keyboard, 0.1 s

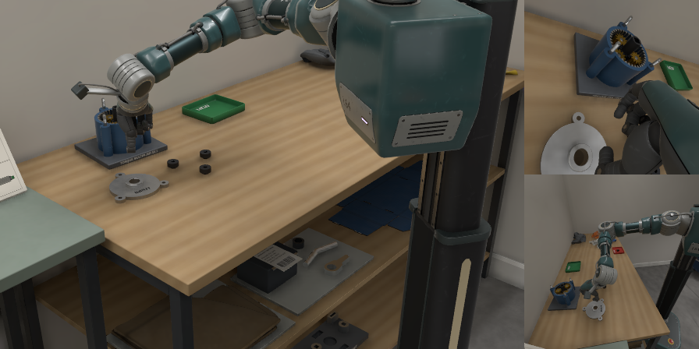R -287 642 1393, 1 100 -1, -20 1 98, 24, tips 16 20 109, 16 74 108, 6 43 74, -10 40 65, -21 39 59. Base. Camera 731, 0 45 89, 100 -1 0

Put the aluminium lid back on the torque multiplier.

> d2 f14 s6 z7
